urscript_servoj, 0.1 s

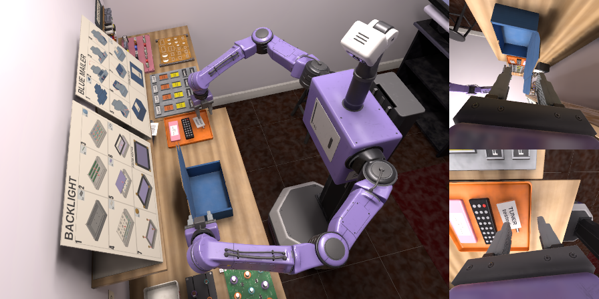R joints 102 67 68 91 -57 -95 -48, 524 -400 69, 0 0 -100, -99 -17 0, 52. L joints 87 41 109 57 -20 -106 -38, 634 206 250, 0 -77 -64, 100 0 0, 50. Torso joints 726. Base. Camera 592 615 1184, -8 -57 -82, -97 23 -6
servoj([1.7837, 1.1682, 1.1862, 1.5959, -0.9956, -1.6513, -0.8397]) # right
rq_move(115) # right
servoj([1.5175, 0.7186, 1.8973, 0.9887, -0.3413, -1.8562, -0.6652]) # left
rq_move(120) # left
set_torso([0.726])
set_base([0.000, 0.000, 0.0000])

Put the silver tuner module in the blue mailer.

servoj([1.7928, 1.1869, 1.1864, 1.6210, -0.9995, -1.6571, -0.8297]) # right
servoj([1.5167, 0.7423, 1.9001, 1.0305, -0.3435, -1.8436, -0.6566]) # left
set_base([0.032, 0.000, -0.0012])
